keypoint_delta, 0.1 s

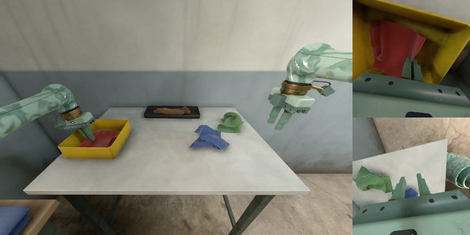R 370 249 362, 0 100 0, 1 0 -100, 30. L -397 368 415, 19 98 0, -98 19 -1, 4. Base. Head 0 32. Camera 1242, 0 52 85, 100 0 0

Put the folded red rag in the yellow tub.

R500500500 L502499500487502499499502499 B500500500 E499500
